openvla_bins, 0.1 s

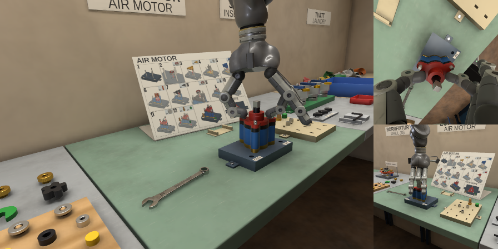R 172 -20 556, 12 96 25, 92 -2 -40, 41, tips 0 -33 157, 30 103 172, 0 31 160, -30 106 171. Base. Camera 250, -7 -96 -28

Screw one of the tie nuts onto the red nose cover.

128 126 127 128 128 128 69 128 128 128 128 133 125 128 128 128 128 130 126 128 128 128
